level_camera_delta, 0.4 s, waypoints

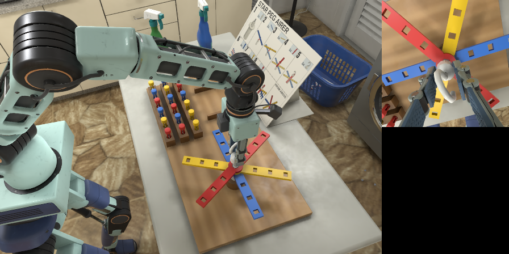R 72 674 469, -1 100 0, 24 0 -97, 29. Base. Camera 843, -6 76 65, 100 8 0

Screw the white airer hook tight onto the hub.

R500514499500500500471 B500500500
